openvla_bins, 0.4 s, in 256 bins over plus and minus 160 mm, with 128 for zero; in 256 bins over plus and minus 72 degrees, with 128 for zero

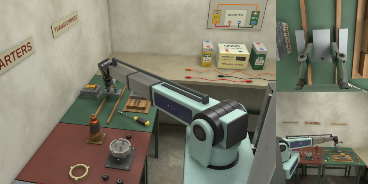R -170 -8 1622, 9 63 77, 98 8 -19, 38. Base. Camera 890, -3 -86 -51

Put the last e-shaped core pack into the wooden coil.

169 114 80 127 124 132 74 128 128 128
